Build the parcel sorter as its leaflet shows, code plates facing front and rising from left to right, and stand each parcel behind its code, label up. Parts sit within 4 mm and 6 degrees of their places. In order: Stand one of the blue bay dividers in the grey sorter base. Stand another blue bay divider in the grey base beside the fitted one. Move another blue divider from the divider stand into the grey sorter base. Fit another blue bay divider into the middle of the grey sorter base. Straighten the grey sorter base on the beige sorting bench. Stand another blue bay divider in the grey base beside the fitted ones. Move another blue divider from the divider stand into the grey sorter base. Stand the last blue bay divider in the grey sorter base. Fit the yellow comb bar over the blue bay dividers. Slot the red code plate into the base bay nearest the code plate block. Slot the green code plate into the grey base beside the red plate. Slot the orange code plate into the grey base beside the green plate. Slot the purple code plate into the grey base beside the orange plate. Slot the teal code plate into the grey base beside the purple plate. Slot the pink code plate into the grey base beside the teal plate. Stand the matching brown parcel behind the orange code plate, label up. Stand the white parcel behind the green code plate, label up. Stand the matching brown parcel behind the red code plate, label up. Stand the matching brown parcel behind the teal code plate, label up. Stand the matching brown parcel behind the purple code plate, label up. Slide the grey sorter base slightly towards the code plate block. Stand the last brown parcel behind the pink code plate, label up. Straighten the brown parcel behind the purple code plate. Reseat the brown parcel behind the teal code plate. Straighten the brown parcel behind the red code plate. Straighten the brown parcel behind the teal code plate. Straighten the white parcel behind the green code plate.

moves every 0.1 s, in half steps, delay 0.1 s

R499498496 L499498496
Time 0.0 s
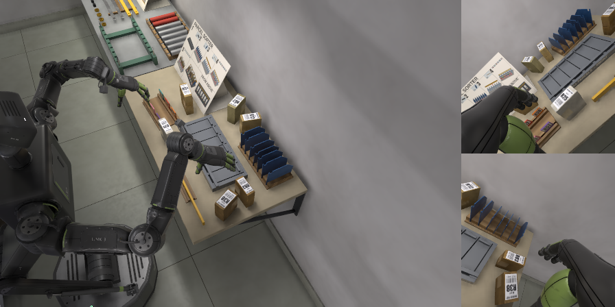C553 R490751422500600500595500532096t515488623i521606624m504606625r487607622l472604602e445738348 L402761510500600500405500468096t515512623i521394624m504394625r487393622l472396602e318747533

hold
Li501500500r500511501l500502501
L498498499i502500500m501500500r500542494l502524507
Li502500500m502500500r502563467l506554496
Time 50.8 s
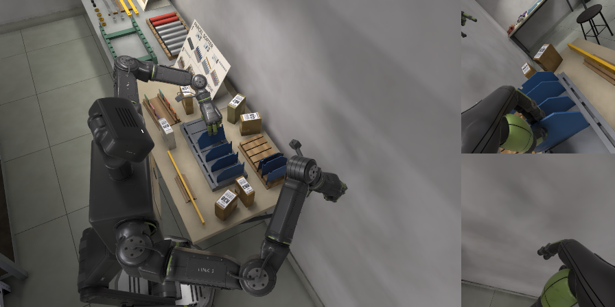C553 R575736387500600500598500521096t515488623i523606624m506606625r490540566l479539560e522722319 L484793497512599490456514588000t515462624i524448625m506448625r490458556l478458551e401725516

hold
L502500493499500498500
L507504489
L506506492
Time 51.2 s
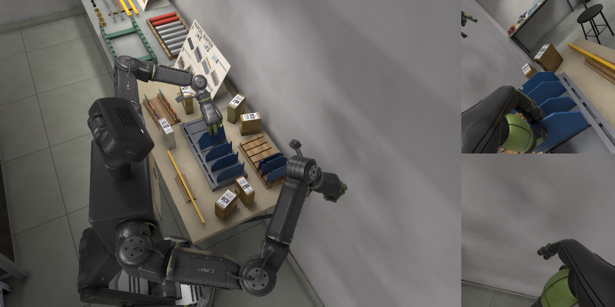C553 R575736387500600500598500521096t515488623i523606624m506606625r490540566l479539560e522722319 L485794496513599490456515588000t515462624i524448625m506448625r490458556l478458551e402725516

L501506496
hold
hold
L498498499
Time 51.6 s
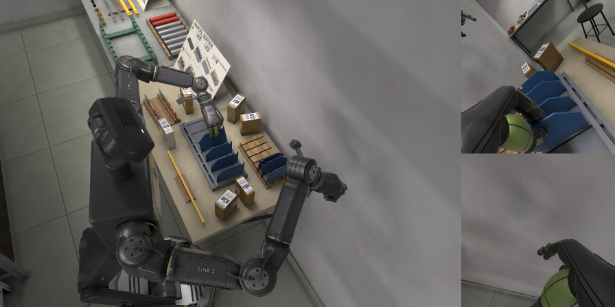C553 R575736387500600500598500521096t515488623i523606624m506606625r490540566l479539560e522722319 L485795496513599490456515588000t515462624i524448625m506448625r490458556l478458551e403725516

hold
hold
L498500499499500498500
L498502499
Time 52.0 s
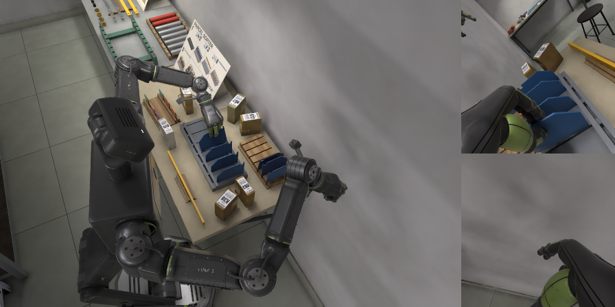C553 R575736387500600500598500521096t515488623i523606624m506606625r490540566l479539560e522722319 L485795496513599489456515588000t515462624i524448625m506448625r490458556l478458551e403725516

L498506499
L497510497
L496512493504498499500
L497512490507498502500
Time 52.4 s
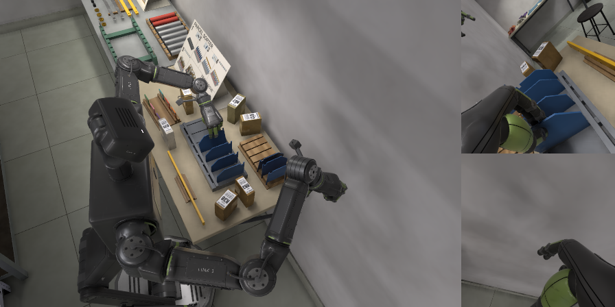C553 R575736387500600500598500521096t515488623i523606624m506606625r490540566l479539560e522722319 L485798496513599491455514588000t515462624i524448625m506448625r490458556l478458551e403725516

L502514491505498509500
L509516495500500515500
L514520504495500518500e553500509
L517526507493500517500e559500507
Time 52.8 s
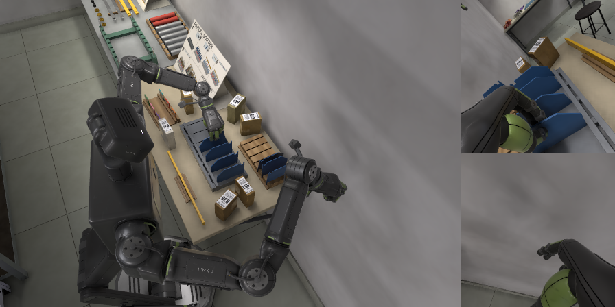C553 R575736387500600500598500521096t515488623i523606624m506606625r490540566l479539560e522722319 L487802496502599489453510588000t516462624i524448625m506448625r490458556l478458551e409725517

L512518505495500510500e542500506
hold
hold
hold
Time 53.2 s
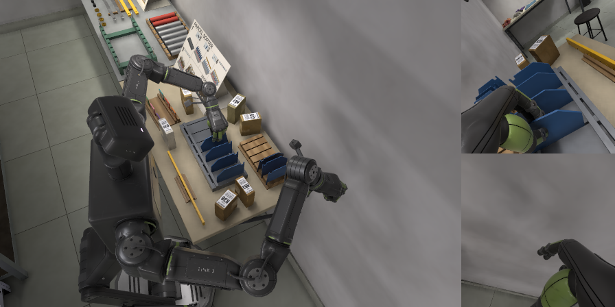C553 R575736387500600500598500521096t515488623i523606624m506606625r490540566l479539560e522722319 L488803496500599488453511588000t516462624i524449625m506448625r490457555l478458551e414725518

Lt500493498i499503499m500503498
Lt500498500i500501500m500501500
L496502499t500501500i500499500m500499500
L496500499t500503500i500497500m500497500
L496496499t500505500i500495500m500495500
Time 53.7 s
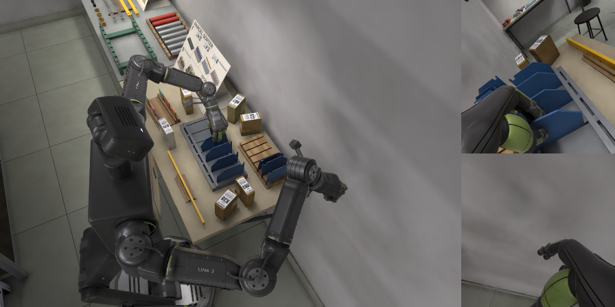C553 R575736387500600500598500521096t515488623i523606624m506606625r490540566l479539560e522722319 L488803496500599488453511588003t516465624i524447625m506446625r490457556l478458551e414725518

L498486499t500507500i500490500m500491500r500500504l500502504
L499466498500498500500t500504500i500492500r500501504l500501503
L501450498500494500500t500501500r500502507l501502506
L514458492501476502500r500500504l500500503
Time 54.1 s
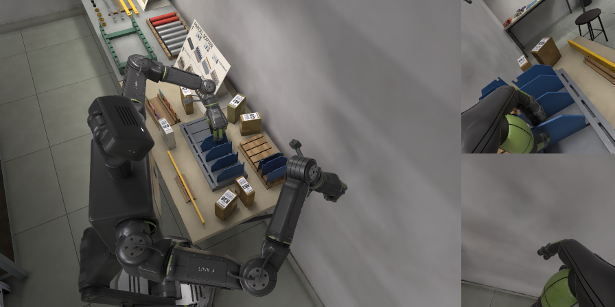C553 R575736387500600500598500521096t515488623i523606624m506606625r490540566l479539560e522722318 L488797496500599488452511587016t515470624i524438625m506438625r490459560l478460555e411724517

L529474487501454502500r500499503l500500503
L537488483501442502500r500500502l500500502
L539494484501438504500r500500502
L540494482499438502500t499495499
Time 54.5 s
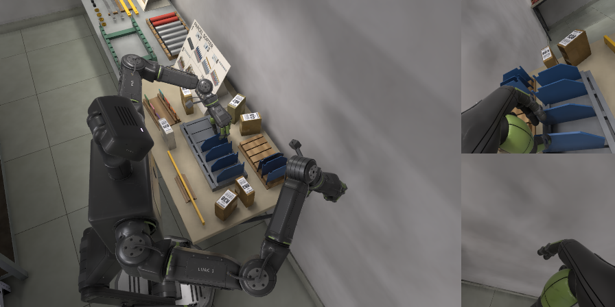C553 R574736387500600499598500521096t515488623i523606624m506606625r490540566l479539560e522722319 L495794494501599489421508561026t515479626i524438625m506438625r490459564l478460558e407724517

L544494479498440501500t500488498r500501501l501500501
L543492477500446500500t502480497r500501501
L544492472500450500500t506471496
L545490470498450499500t510462495l500501501
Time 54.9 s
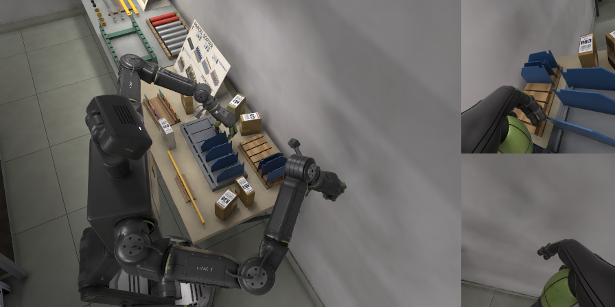C553 R574736388500600499598500521096t515488623i523606624m506606625r490540566l479539560e522722319 L502794492502599490402504518041t503494624i524438625m506438625r490459565l479460559e408724517

L547490469498450499500t514457494r500500501
L550488470498450499500t519453492
L553488467498446499500t524451491
L554488465498440499500t527457489e576498504
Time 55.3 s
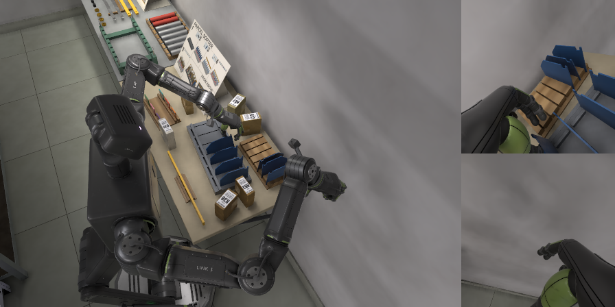C553 R575736387500600499598500521096t515488623i523606624m506606625r490540566l479539560e522722318 L512793488505599490402503478004t511457621i524438625m506438625r490459566l479461560e417725518

L550494472498436501500t522474490e587496499
L545494484499434502500t502508503e590496494
L538496487497434503500t493521509
L536494487498434501500t491522508
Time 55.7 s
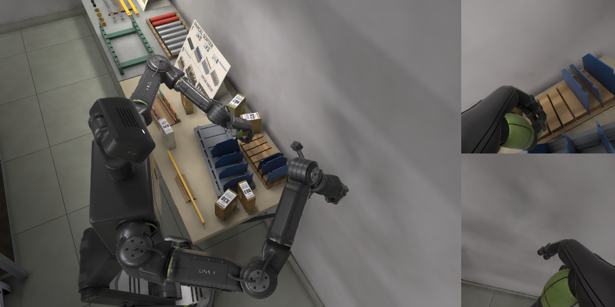C553 R575736387500600500598500521096t515488623i523606624m506606625r490540566l479539560e522722318 L521792484508599491420500440002t521455620i524437625m506438625r490459566l479461560e436724516

L537496485498434501500t494514504
L542496481498436501500
L542496481499436502500
L540496482499436502500e590506452
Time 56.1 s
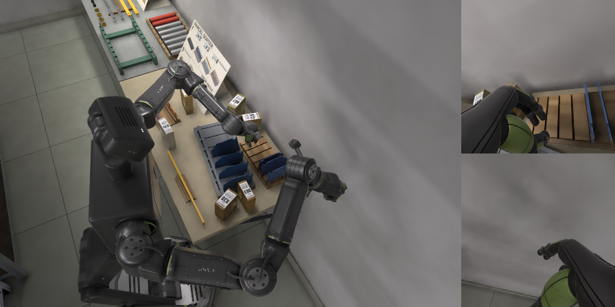C553 R575736387500600499598500521096t515488623i523606624m506606625r490540566l479539560e522722319 L530792481510599493459498409015t515468624i524438625m506438625r490459566l479461560e457726509

L541496484498438501500e583506448
L539496484498438499500e577510443
L539496484498436499500e573514438
L541496484498436499500e566514436
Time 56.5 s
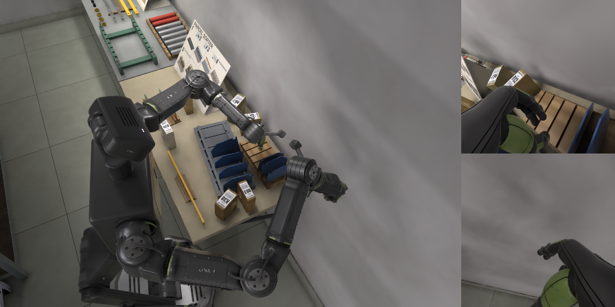C553 R575736387500600500598500521096t515488623i523606624m506606625r490540566l479539560e522722318 L541792478513599497512495401016t515469624i524438625m506438625r490459566l479461560e474728497

L539496484498440499500e563510433
L535496485498446499500
L522506491500462500500
L509522495500480500500
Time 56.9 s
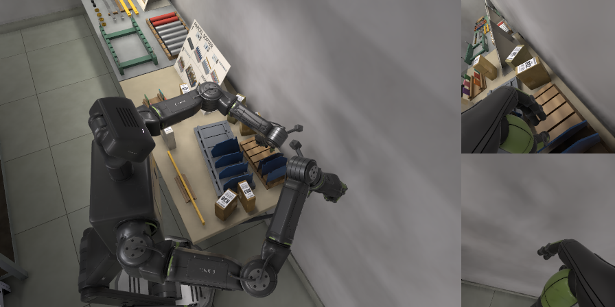C553 R575736387500600500598500521096t515488623i523606624m506606625r490540566l479539560e522722319 L548793475512599500546494411016t515469624i524438625m506438625r490459566l479461560e485731484

L502518499499492498500
L500506500
hold
L498498499
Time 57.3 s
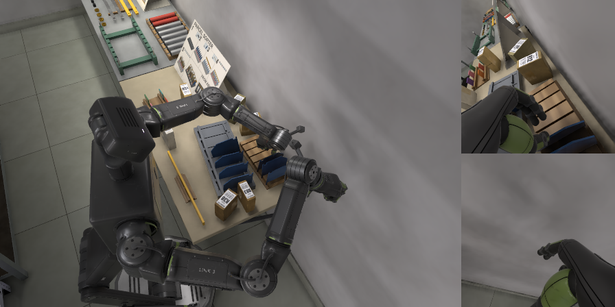C553 R575736387500600500598500521096t515488623i523606624m506606625r490540566l479539560e522722319 L548795475513599500547494412016t515469624i524438625m506438625r490459566l479461560e486733482

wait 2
L496498501
hold
L496498501
hold
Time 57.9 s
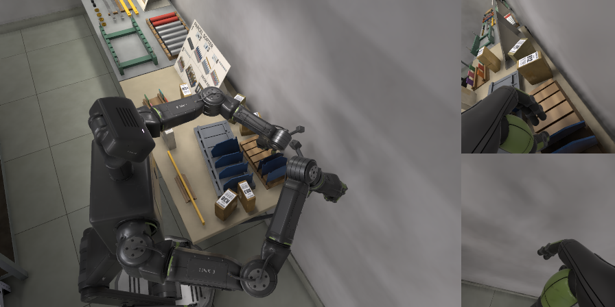C553 R575736387500600500598500521096t515488623i523606624m506606625r490540566l479539560e522722319 L548795475513599500547494412016t515469624i524438625m506438625r490459566l479461560e485733483

hold
L480486504501502502500
L459476510501504502500
L436468517499506502500
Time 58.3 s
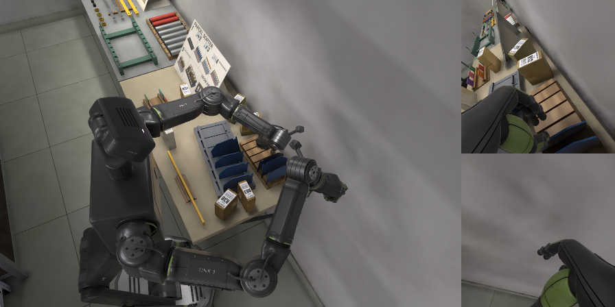C553 R575736387500600500598500521096t515488623i523606624m506606625r490540566l479539560e522722319 L544793476513599500546494411016t515469624i524438625m506438625r490459566l479461560e483731487

L418464520499508504500e453470558
L405474524497508505500e443462561
L394488528498510507500e431474562
L390496529498510507500
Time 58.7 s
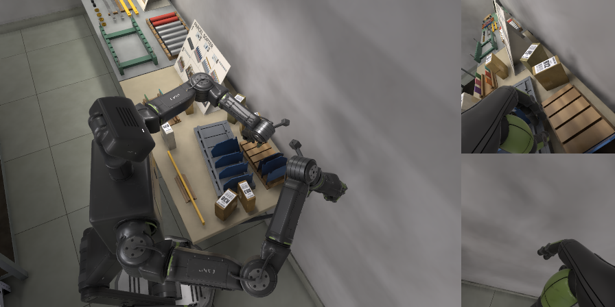C553 R575736387500600500598500521096t515488623i523606624m506606625r490540566l479539560e522722319 L527788481510599499541495409016t515469624i524438625m506438625r490459566l479461560e469725501

L392498528500510506500
L401498524500508506500
L414500520500506506500
L445508512499504504500
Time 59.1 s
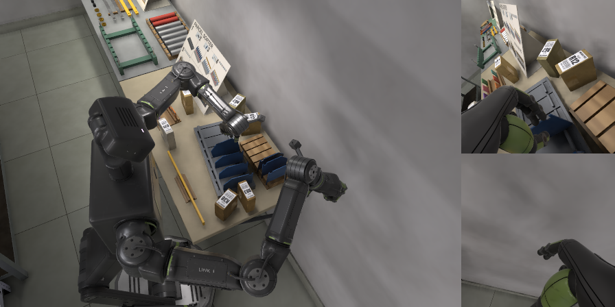C553 R575736387500600500598500521096t515488623i523606624m506606625r490540566l479539560e522722319 L504788487506600498535496406016t515469624i524438625m506438625r490459566l479461560e452725511

L474518504
L491514498501502502500
hold
hold
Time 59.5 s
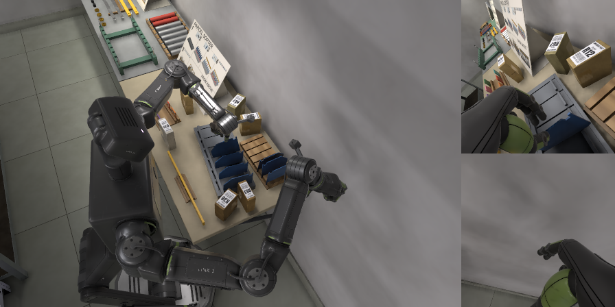C553 R575736387500600500598500521096t515488623i523606624m506606625r490540566l479539560e522722319 L499791488505600498533496406016t515469624i524438625m506438625r490459566l479461560e449726512

hold
hold
L498496499
L497504497
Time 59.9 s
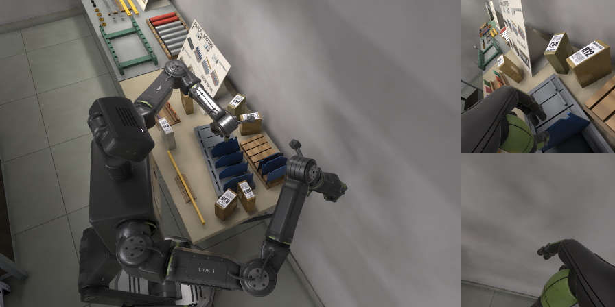C553 R575736387500600500598500521096t515488623i523606624m506606625r490540566l479539560e522722319 L498791488504600498533496406016t515469624i524438625m506438625r490459566l479461560e449726512

L496520495499498498500
L496530493
L498530494
L499528496e511506495
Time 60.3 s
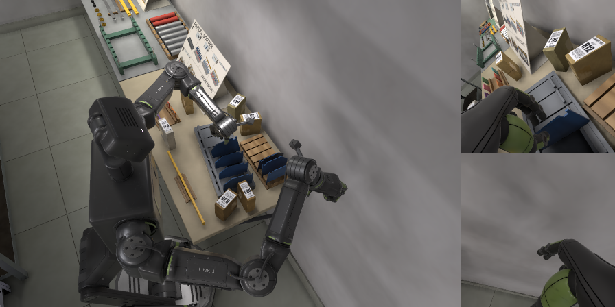C553 R575736387500600500598500521096t515488623i523606624m506606625r490540566l479539560e522722319 L498797487505600497533496406016t515469624i524438625m506438625r490459566l479461560e450729512

L497526497
L499518496
hold
L498498499
